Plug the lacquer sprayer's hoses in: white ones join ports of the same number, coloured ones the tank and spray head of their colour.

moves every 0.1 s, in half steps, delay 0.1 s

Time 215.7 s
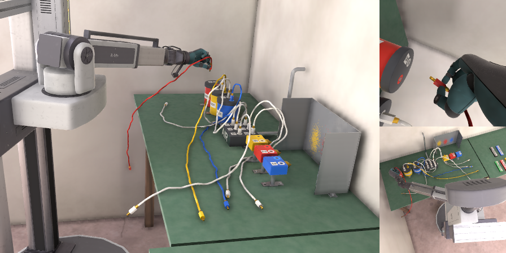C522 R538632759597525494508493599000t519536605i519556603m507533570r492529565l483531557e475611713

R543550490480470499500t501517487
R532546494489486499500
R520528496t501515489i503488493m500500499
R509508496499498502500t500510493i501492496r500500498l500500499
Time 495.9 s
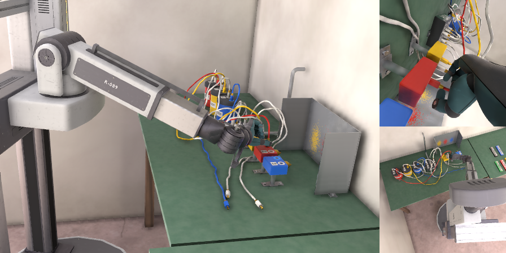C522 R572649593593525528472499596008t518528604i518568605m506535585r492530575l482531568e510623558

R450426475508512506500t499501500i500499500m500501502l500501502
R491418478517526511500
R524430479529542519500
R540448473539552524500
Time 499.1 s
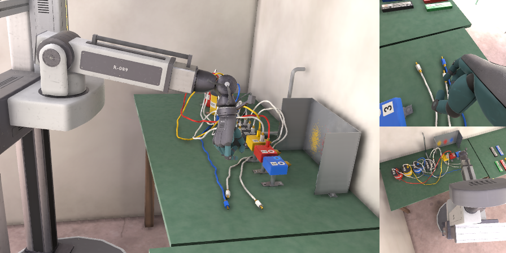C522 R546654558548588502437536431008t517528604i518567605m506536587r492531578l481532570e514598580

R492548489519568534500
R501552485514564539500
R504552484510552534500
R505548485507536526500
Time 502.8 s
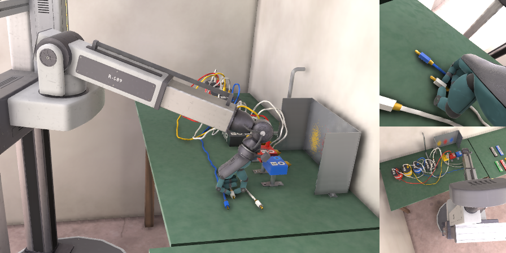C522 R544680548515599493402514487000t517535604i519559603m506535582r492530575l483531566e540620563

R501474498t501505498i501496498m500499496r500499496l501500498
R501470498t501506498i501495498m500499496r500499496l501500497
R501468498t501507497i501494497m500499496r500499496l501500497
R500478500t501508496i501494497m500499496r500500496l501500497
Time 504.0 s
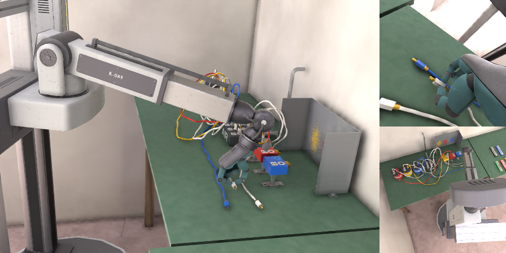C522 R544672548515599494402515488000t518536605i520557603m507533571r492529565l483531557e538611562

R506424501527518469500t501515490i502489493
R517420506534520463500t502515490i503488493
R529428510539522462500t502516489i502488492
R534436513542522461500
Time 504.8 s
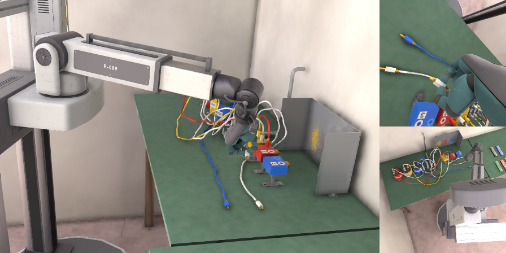C522 R557641556566569530426555539000t517537605i519557603m507533571r492529565l483531558e522588542

R546462534551520470500
R549468540552520472500
R552476548555520476500
R553482554556518479500
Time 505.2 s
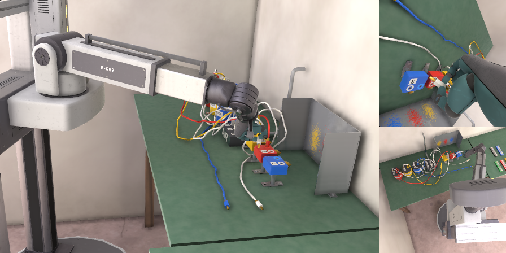C522 R566634563581544539442549566000t518537605i519557603m507533570r492529565l483531557e520594538

R553490563556516483500
R553492574558516487500
R538506575558516491500
R515532564552516499500
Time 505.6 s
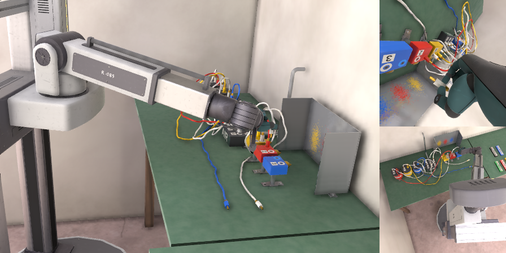C522 R578630578590518540457522587000t518537605i519557603m507533570r492529565l483531557e522608544

R506550546538512504500
R513554527521506504500t502518487i503487492m500500499
R516542513508502502500
R510522503
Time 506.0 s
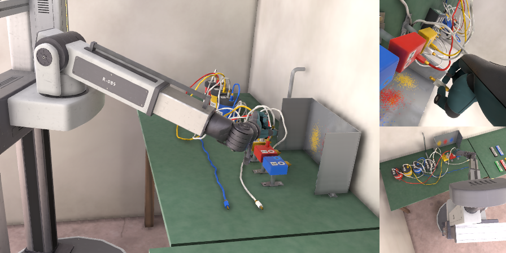C522 R580639586592511537463500593000t518537605i519557603m507533570r492529565l483531557e523623549

R503506499
hold
hold
hold
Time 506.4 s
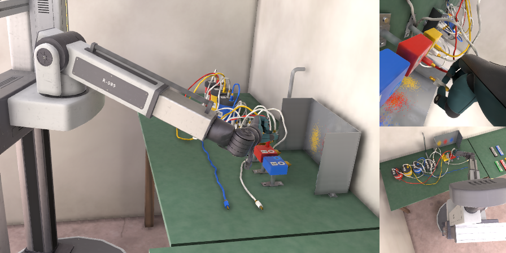C522 R581641586593510536463500593000t518537605i519557603m507533570r492529565l483531557e523623549

hold
hold
hold
hold
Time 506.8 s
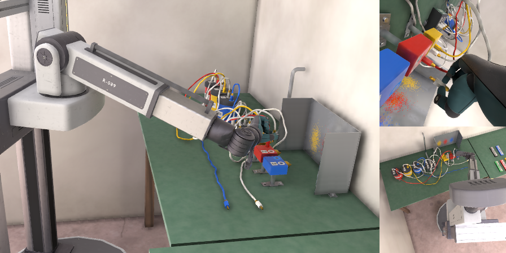C522 R581641586593510536463500593000t518537605i519557603m507533570r492529565l483531557e523623549

hold
hold
hold
hold
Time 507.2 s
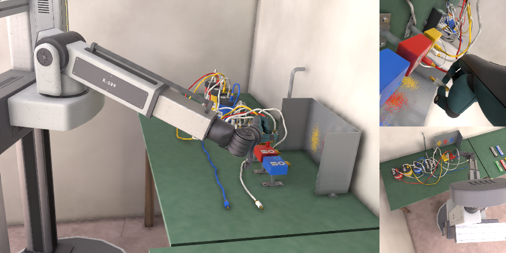C522 R581641586593510536463500593000t518537605i519557603m507533570r492529565l483531557e523623549

hold
hold
hold
Rt501518486
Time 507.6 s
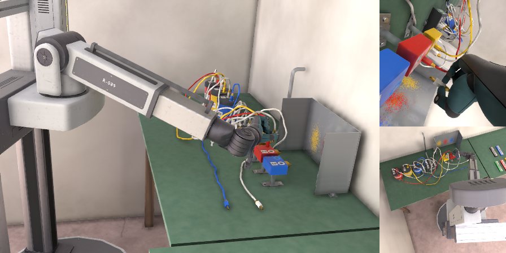C522 R581641586593510536463500593000t518537605i519557603m507533570r492529565l483531557e523623549

hold
R501506498
R501518494
R499526493
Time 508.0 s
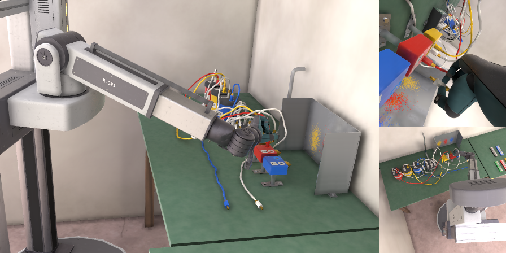C522 R581642586593510536463500593000t518537605i519557603m507533570r492529565l483531557e523625549

R500526496
R500522500
R502520501
R502516501
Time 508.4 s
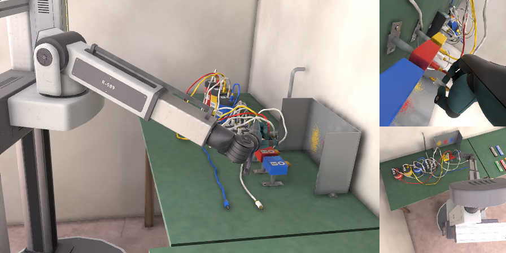C522 R581647586593510536463500593000t518537605i519557603m507533570r492529565l483531557e523629549

R500512500
R500510500
R501508498
R502508501
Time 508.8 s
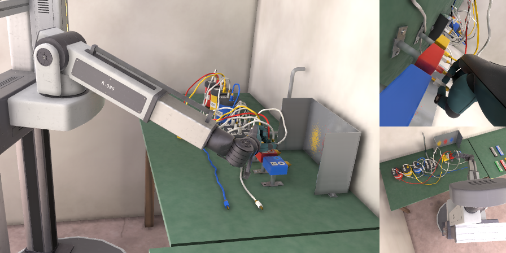C522 R581650586593510536463500593000t518537605i519557604m507533570r492529565l483531557e523631549

R501508503
R501508503
hold
hold
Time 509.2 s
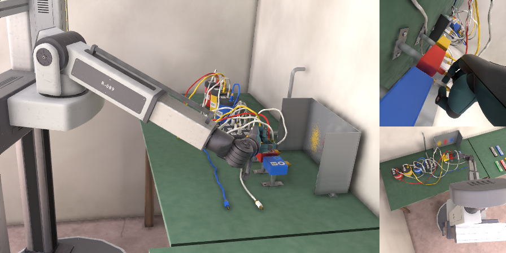C522 R581650586593510536463500593000t516537605i519557604m507533570r492529565l483531557e523632549

hold
hold
hold
hold
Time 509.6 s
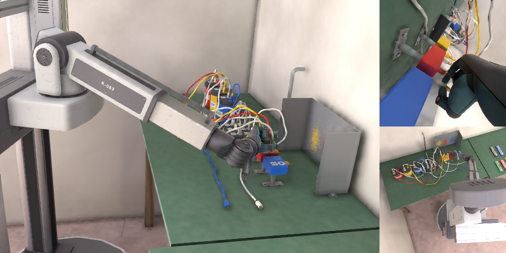C522 R581650586593510536463500593000t516537605i519557604m507533570r492529565l483531557e523632549

hold
hold
Rt504518485i503487492
hold
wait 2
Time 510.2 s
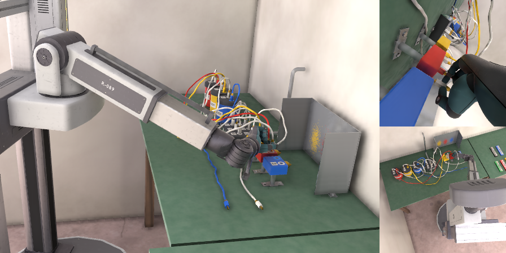C522 R581650586593510536463500593000t516537605i519557604m507533570r492529565l483531557e523632549

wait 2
R502498501
R502490501
R503476499
R503466495
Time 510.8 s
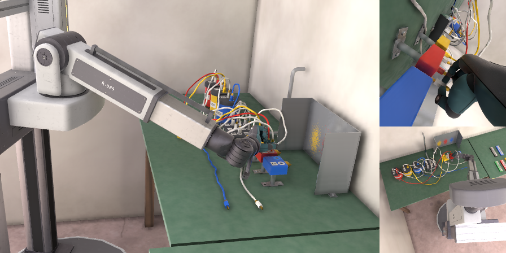C522 R581649587593511536463500593000t517537605i519557604m507533570r492529565l483531557e523629549

R501462494
R501464494
R502478496
hold
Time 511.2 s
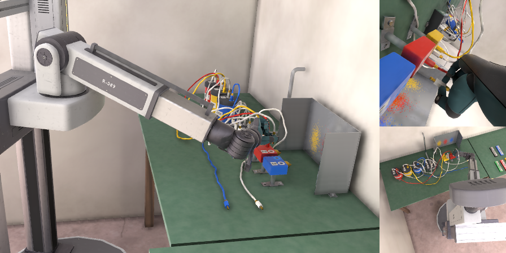C522 R581641586592511536463500593000t517537605i519557604m507533570r492529565l483531557e523623549

hold
hold
hold
hold
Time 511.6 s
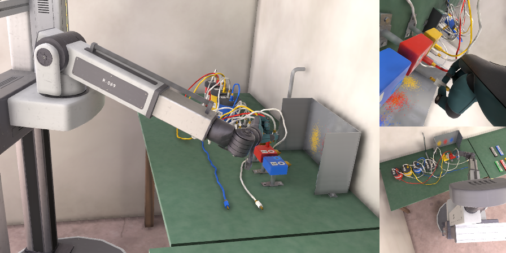C522 R581641586593511536463500593000t517537605i519557604m507533570r492529565l483531557e523624549

hold
hold
hold
hold
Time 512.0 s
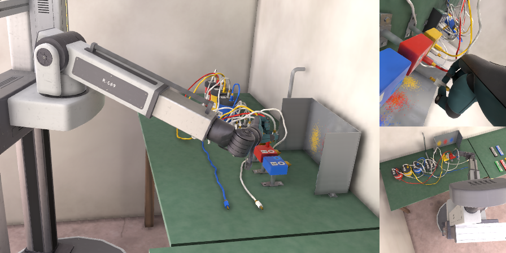C522 R581641586593510536463500593000t517537605i519557604m507533570r492529565l483531557e523624549

R496514496
R492528494
R495530497
R500524500
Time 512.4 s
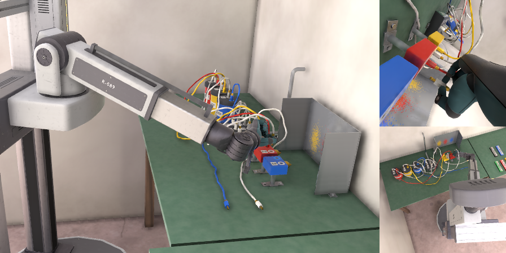C522 R580645585593510536463500593000t517537605i519557604m507533570r492529565l483531557e522627548

R502520501
R502518501
R502514501
R502510501
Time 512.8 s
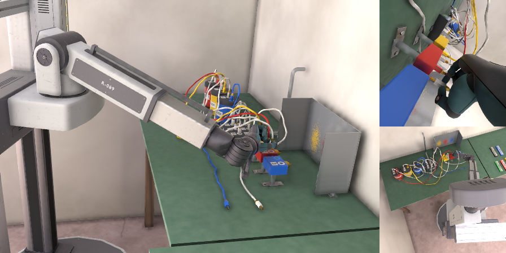C522 R580649586593510536463500593000t517537605i519557604m507533570r492529565l483531557e522631548

R502508501
R502508501
R504508502
R503508504
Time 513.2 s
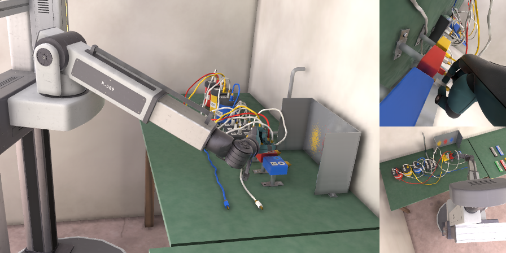C522 R580651586593510536463500593000t517537605i519557604m507533570r492529565l483531557e523632549

R503506504
R504504502
hold
hold
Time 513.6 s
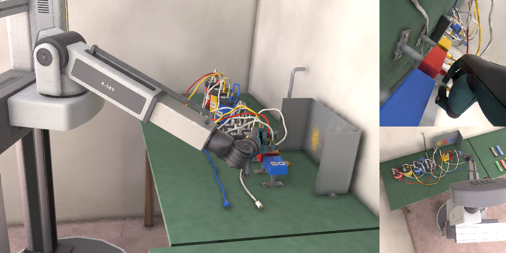C522 R581651586593510536463500593000t516537605i519558604m507533570r492529565l483531557e523632549

R503504499t505521482i504484490m500500501
R505506498t506529471i506476479
R506512496t507531467i507474476
R507516495i507474475
R507518495
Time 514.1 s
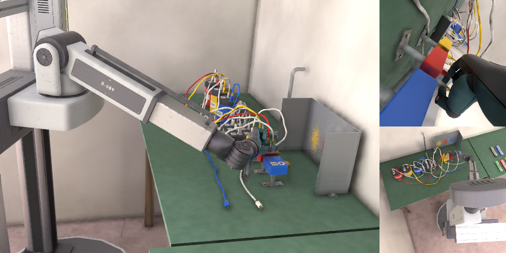C522 R581652586592510537463500593000t517538604i519558604m507533571r492529565l483531557e524634549

R509522496m500500499
R508524497t507530472i508472472
R508522497
R506520496
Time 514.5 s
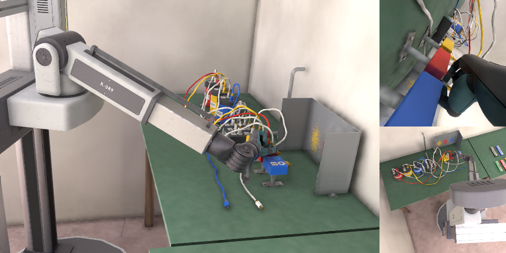C522 R581654586592511537463499593000t515540604i519560603m507533570r492529565l483531557e524635548

hold
hold
hold
R503508499t509526474i508471474r500500498l501500500
R500500500t509524478i507473478l500500499
